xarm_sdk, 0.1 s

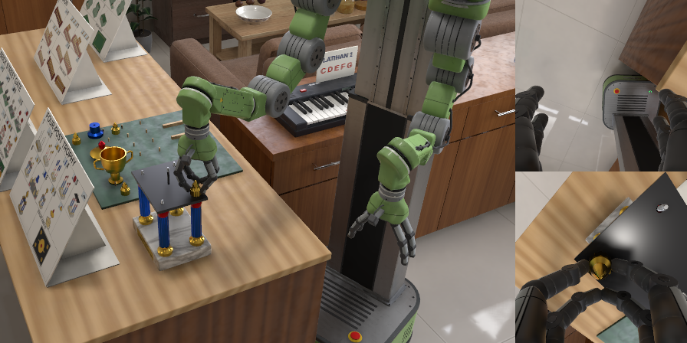R 570 -186 974, 1 0 -100, 43 -90 0, 21, tips 18 -19 146, 18 18 147, -18 6 142, -18 -6 142. L 383 252 908, 0 0 -100, 0 -100 0, 126, tips 18 74 147, 18 -74 147, -18 -74 147, -18 74 147. Base. Camera 1532 731 1956, -65 -49 -58, -63 78 4
right.set_servo_cartesian([570.4, -185.8, 973.7, 180.0, -0.7, 25.4])
right.set_gripper_position(140)
right.move_thumb(17.7, -19.0, 146.4)
right.move_index(18.4, 17.8, 146.7)
right.move_middle(-18.4, 5.7, 142.2)
right.move_ring(-18.4, -6.1, 141.9)
left.set_servo_cartesian([383.2, 252.4, 907.9, 180.0, 0.1, 0.0])
left.set_gripper_position(850)
left.move_thumb(18.4, 74.0, 146.6)
left.move_index(18.4, -74.1, 146.5)
left.move_middle(-18.4, -74.1, 146.5)
left.move_ring(-18.4, 74.1, 146.5)
base.move(0.0, 0.0, 0.0)

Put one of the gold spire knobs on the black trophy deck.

right.set_servo_cartesian([571.3, -186.4, 974.1, 180.0, -0.7, 25.7])
right.set_gripper_position(180)
right.move_thumb(17.6, -22.8, 146.0)
right.move_index(18.4, 20.9, 146.3)
right.move_middle(-18.4, 8.6, 141.9)
right.move_ring(-18.4, -9.2, 141.7)
left.set_servo_cartesian([383.6, 252.3, 907.8, 180.0, 0.1, 0.0])
